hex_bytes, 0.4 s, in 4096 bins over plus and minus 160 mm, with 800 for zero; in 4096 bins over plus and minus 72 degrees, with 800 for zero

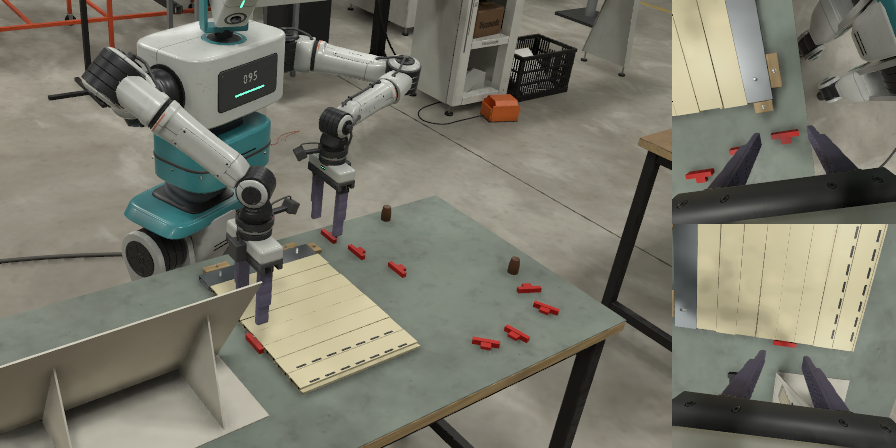R -88 907 1216, 0 100 0, 57 0 -82, 65. L 54 956 1640, 0 100 0, -56 0 83, 82. Base. Camera 1006, 4 50 86, 100 -8 0

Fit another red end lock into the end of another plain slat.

8008008008008008007EF7F68089A38008007F25CF800800800
